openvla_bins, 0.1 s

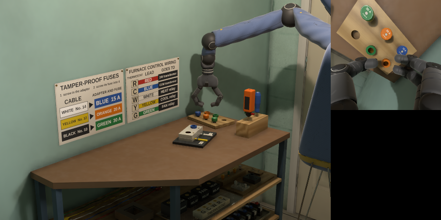R 224 -21 2595, 1 96 28, -98 -5 19, 36, tips 0 -30 158, 15 29 160, -15 28 160. Camera 808, -1 -96 -29

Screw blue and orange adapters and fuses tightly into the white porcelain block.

130 128 134 128 128 128 60 128 128 128 128 128 128 128 128 128
